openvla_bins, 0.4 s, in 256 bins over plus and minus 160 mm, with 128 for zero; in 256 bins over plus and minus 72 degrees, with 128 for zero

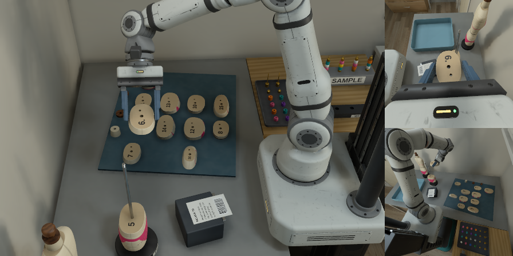R -126 -30 1142, 3 100 -1, -99 3 -10, 65. Base. Camera 1153, 0 -72 -70

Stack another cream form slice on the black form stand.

109 174 69 131 132 134 142 128 128 128
